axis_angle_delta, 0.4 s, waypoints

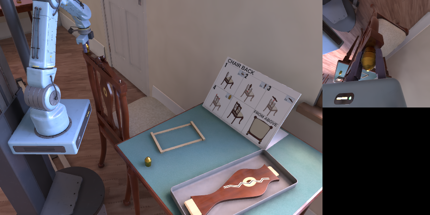R 146 461 982, 0 0 -100, 14 99 0, 28. Base. Camera 572 -908 1645, -1 78 -62, 100 1 0

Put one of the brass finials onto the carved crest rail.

position: 1.2 -0.8 -0.2; rotation: -0.01 -0.01 -1.00 53.2; gripper: 0.1
base: 0.0 0.0 0.0
